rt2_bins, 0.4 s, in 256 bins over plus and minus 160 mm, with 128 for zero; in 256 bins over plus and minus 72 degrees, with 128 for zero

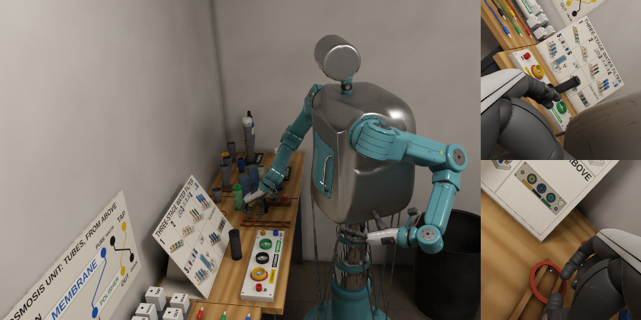R 361 -202 44, 0 0 -100, 94 -35 0, 10, tips 17 29 106, 18 65 107, 7 44 74. L 63 203 218, 24 -97 3, -91 -22 34, 96, tips 15 12 123, 21 -106 124, 4 -106 125. Base. Camera 556 1287 1017, -10 -90 -42, -98 15 -9

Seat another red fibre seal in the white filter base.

0 128 128 113 128 128 128 229 128 127 128 128 125 128 128 128 127 128 128 128 128 128 128 0 128 128 128 128 128 128 128 128 128 128 128 128
